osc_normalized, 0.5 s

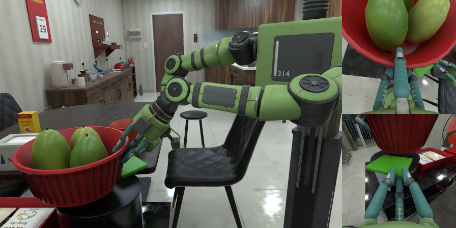R 458 -418 93, 93 35 -7, 33 -79 51, 19. L 571 -265 183, 48 -51 -72, -20 -86 48, 29. Camera 870 274 454, -64 -72 -27, -74 67 -4

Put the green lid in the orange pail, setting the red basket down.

[-0.132, -0.189, 0.475, -0.310, 0.220, -0.266, 0.73, -0.010, 0.008, -0.005, 0.000, 0.000, 0.000, 1.00]
